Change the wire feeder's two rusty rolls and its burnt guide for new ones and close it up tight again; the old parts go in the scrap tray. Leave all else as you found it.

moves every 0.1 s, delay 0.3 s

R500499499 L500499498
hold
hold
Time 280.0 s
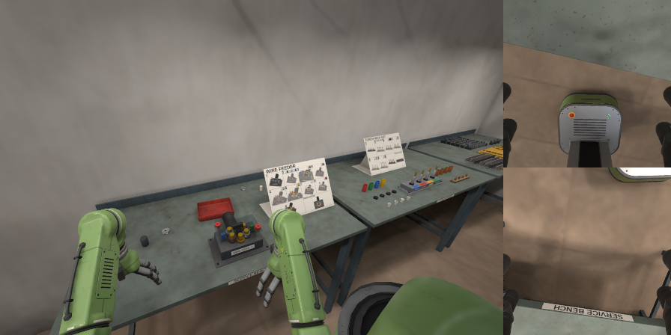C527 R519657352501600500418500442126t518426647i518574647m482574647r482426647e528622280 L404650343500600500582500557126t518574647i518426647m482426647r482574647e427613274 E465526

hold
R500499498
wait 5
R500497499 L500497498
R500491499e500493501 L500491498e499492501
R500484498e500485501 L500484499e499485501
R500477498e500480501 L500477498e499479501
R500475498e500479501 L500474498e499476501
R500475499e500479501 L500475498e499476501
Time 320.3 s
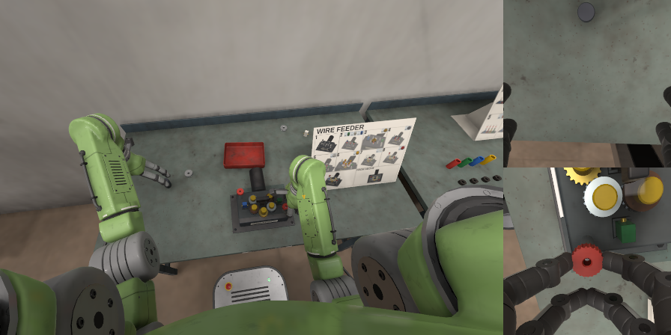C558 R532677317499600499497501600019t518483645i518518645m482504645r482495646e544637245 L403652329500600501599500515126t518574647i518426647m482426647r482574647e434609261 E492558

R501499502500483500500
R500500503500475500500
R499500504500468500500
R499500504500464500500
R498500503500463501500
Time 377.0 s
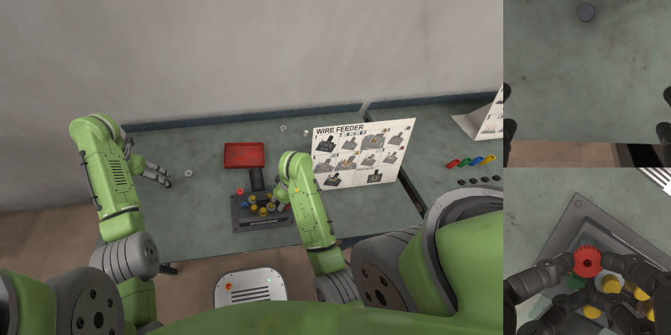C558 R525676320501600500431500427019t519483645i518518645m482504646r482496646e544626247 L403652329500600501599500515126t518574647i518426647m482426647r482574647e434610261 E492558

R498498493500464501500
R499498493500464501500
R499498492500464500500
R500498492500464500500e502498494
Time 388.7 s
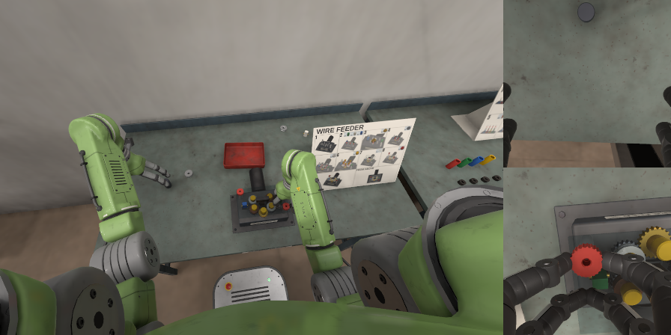C558 R527676322501600499401501485019t518483645i518518646m482504646r482495645e544630249 L403652329500600501599500515126t518574647i518426647m482426647r482574647e434610261 E492558

R496499495500463500500
R497500495500464500500
R497500494500464500500
R498500493500463500500
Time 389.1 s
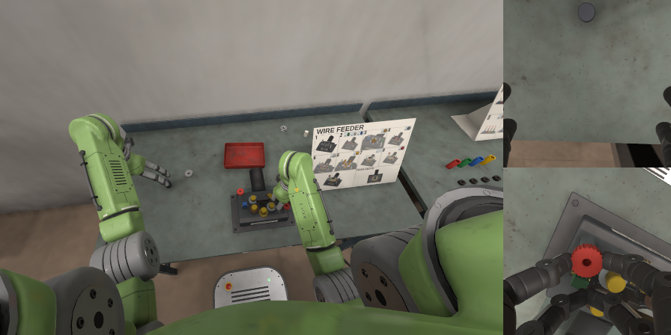C558 R525676321501600500424501435019t518483645i518518646m482504646r482495645e544627248 L403652329500600501599500515126t518574647i518426647m482426647r482574647e435610261 E492558

R500500493500463500500
R501499494500464500500
R500499494500464500500
R501499494500464500500
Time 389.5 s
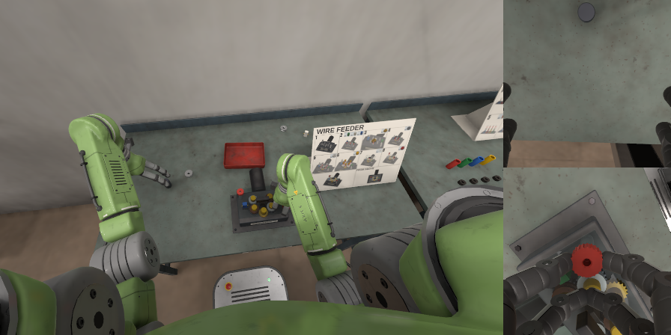C558 R524676319501600500470501405019t518483645i518518646m482504646r482495645e545625246 L403652329500600500599500515126t518574647i518426647m482426647r482574647e434610261 E492558

R502499493500464500500
R503499493500463500500e502501494
R503499493500463500500e501505495
R503499494500464500500e501505496
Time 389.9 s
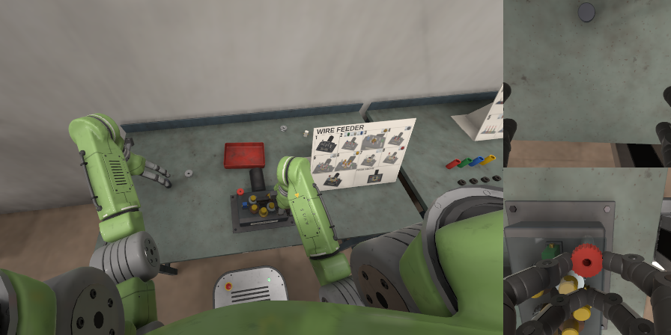C558 R524676317501600501523501403019t518483645i518518646m482504646r482495645e546622243 L403652329500600500599500515126t518574647i518426647m482426647r482574647e434610261 E492558

R504499495500464500500
R505500496500464500500e500501497
R506500496500464500500
R506499496499463500500e500502498
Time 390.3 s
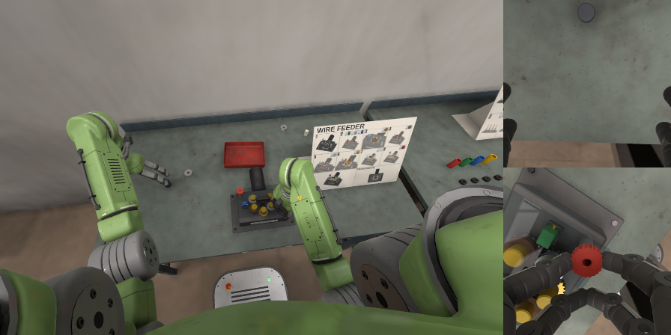C558 R525674314500600501571501429019t518483645i518518646m482504646r482495645e547622241 L403650329500600501599500515126t518574647i518426647m482426647r482574647e434609261 E492558

R505498497500463500500 Le500496499
R505498498500464500500t500533481i501453467e500502498
R506498498500464500500
R506499499500463500500
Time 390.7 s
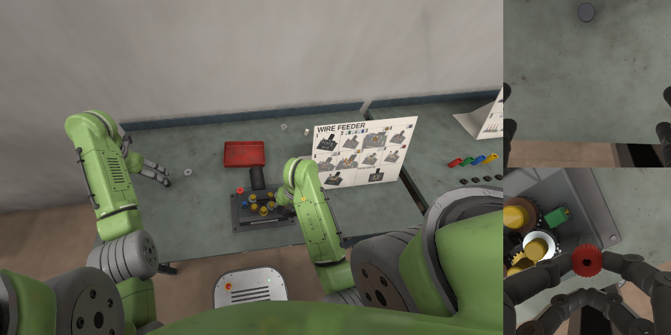C558 R527673313500600501597500477019t518483645i518518646m482504646r482495645e547620239 L403649329500600500599500515126t518574647i518426647m482426647r482574647e434608262 E492558

R505497501500466500500
R505498502500473500500
R504499501500481500500
R502499500500490500500
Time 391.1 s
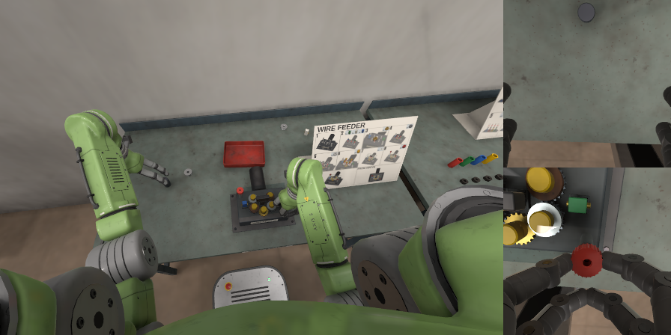C558 R529672313499600500595501531019t518483645i518518646m482504646r482495645e546620238 L403649329500600501599500515126t518574647i518426647m482426647r482574647e434607261 E492558

hold
hold
hold
hold
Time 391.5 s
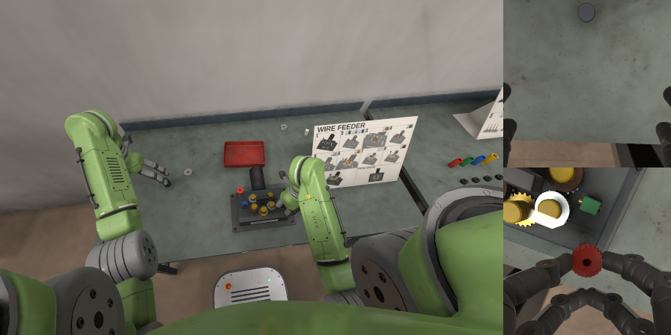C558 R530672314499600500585501553019t518483645i518518646m482504646r482495645e546618239 L403649329500600500599500515126t518574647i518426647m482426647r482574647e434607261 E492558

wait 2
R500502499 L500502499
Re500509500
Re500515501
Re500516501 Le500499500
R501497498e500511502
R500488499
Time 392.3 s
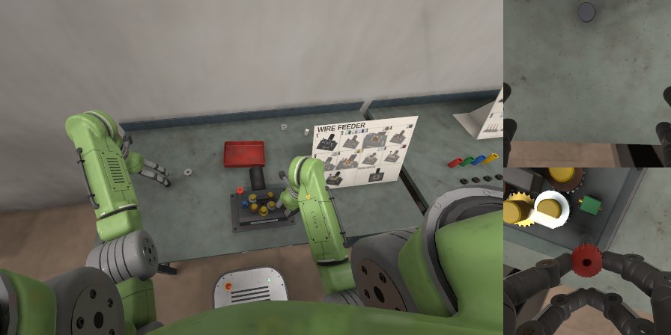C558 R530672314499600500585501552019t518483645i518518646m482504646r482495645e546618239 L403649329500600501599500515126t518574647i518426647m482426647r482574647e434607262 E492558

R500484499500502500500
R503489503500509500500
R506497506500516500500
R507500506500519500500
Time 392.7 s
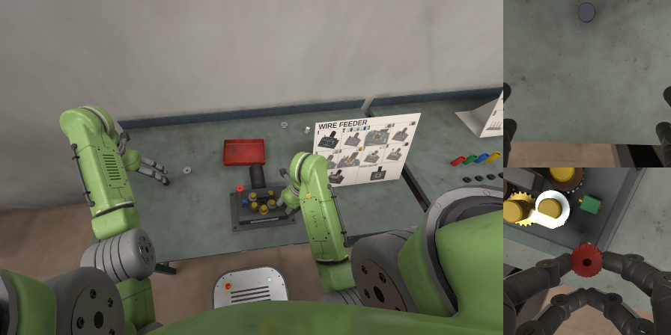C558 R530666313499600500585501552019t518483645i518518646m482504646r482495645e546619240 L403646329500600500599500515126t518574647i518426647m482426647r482574647e434604261 E492558

R507500505500519500500
R507499505500519500500
R508499505500518500500
R508500506500518499500
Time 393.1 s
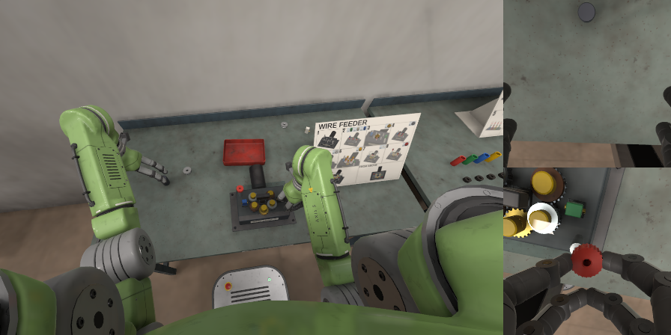C558 R532664316499600500594501534019t518483645i518518646m482504646r482495645e545619242 L403646329500600501599500515126t518574647i518426647m482426647r482574647e434604262 E492558

R507501505500519499500
R506500506501519500500
R506500506501518500500
R506500505500518500500
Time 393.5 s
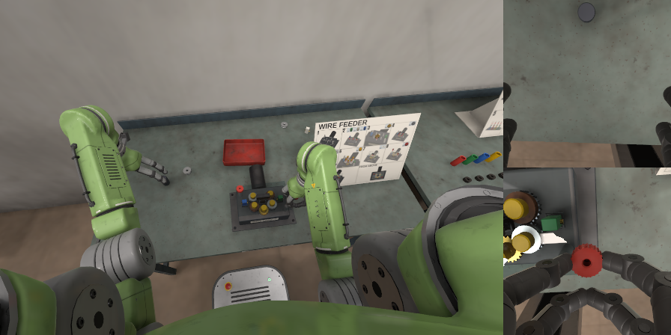C558 R535664319499600500600501507019t518483645i518518646m482504646r482495645e544620245 L403646329500600501599500515126t518574647i518426647m482426647r482574647e434604261 E492558

R507501505500519500500
R508501506501519500500
R508500506501518500500
R507500505500518500500
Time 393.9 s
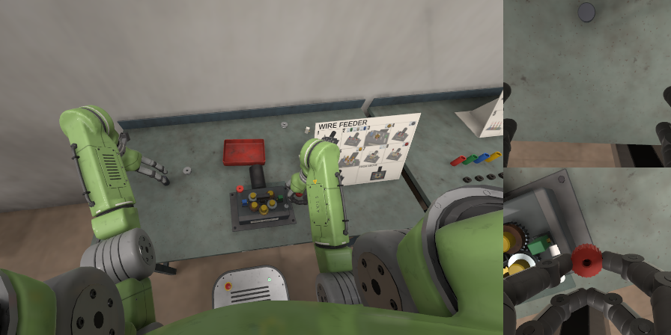C558 R537664321500600501598501479019t518483645i518518646m482504646r482495645e544622247 L403646329500600501599500515126t518574647i518426647m482426647r482574647e434604261 E492558

R506501505500519500500
R507500506500519500500
R500499499500500500500
hold
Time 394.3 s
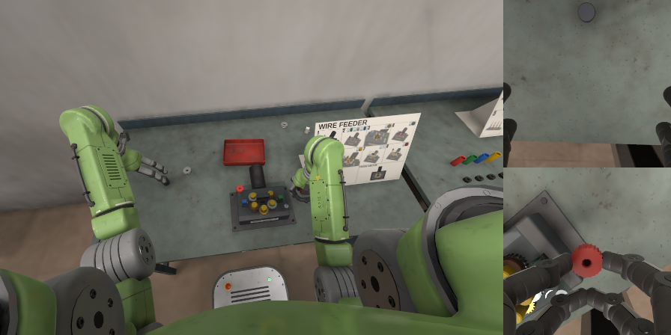C558 R541664324500600501588501452019t518483645i518518646m482504646r482495645e543624250 L403646329500600501599500515126t518574647i518426647m482426647r482574647e434604261 E492558

hold
hold
hold
hold
